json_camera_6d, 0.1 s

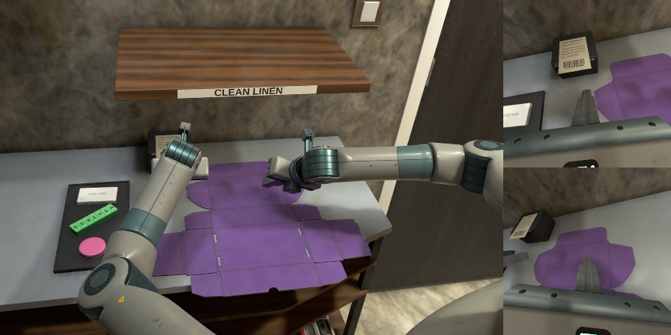R 42 39 1284, -43 17 89, 88 28 38, 0. L -189 33 1270, -16 20 97, 98 -3 17, 0. Base. Camera 827, 6 -81 -59
{"right": {"position": [0.042, 0.039, 1.284], "rotation": [0.181, -0.946, 0.268, 0.884, 0.276, 0.378], "gripper": 0.000}, "left": {"position": [-0.189, 0.033, 1.270], "rotation": [-0.061, -0.978, 0.197, 0.985, -0.027, 0.171], "gripper": 0.000}, "base": [0.000, 0.000, 0.000]}

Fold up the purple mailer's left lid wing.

{"right": {"position": [0.037, 0.052, 1.293], "rotation": [0.161, -0.949, 0.271, 0.880, 0.262, 0.396], "gripper": 0.000}, "left": {"position": [-0.189, 0.054, 1.278], "rotation": [-0.072, -0.978, 0.196, 0.979, -0.032, 0.199], "gripper": 0.000}, "base": [0.000, 0.000, 0.001]}
